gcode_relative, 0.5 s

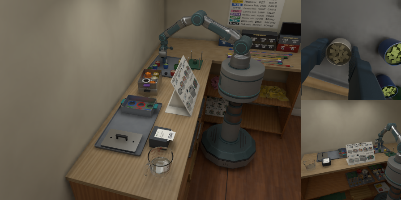R 706 -143 32, -1 0 -100, -9 100 0, 46. Base. Camera 154 1964 1116, 26 -77 -58, -95 -30 -3

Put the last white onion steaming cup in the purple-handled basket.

G91 G1 X1.1 Y1.2 Z43.4 A0.1 B0.1 C0.0 S40.6
